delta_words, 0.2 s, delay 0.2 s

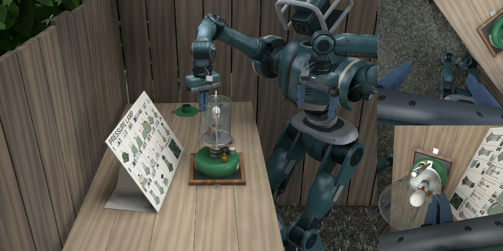R 26 605 1331, -1 100 0, -90 -1 -44, 3. L 371 550 1174, 0 100 0, -55 0 83, 110. Base. Camera 881, -2 45 89, 100 4 0

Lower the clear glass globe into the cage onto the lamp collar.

R right 1 down 1 away 1 tipaway 0 close 3 L right 0 B500500500
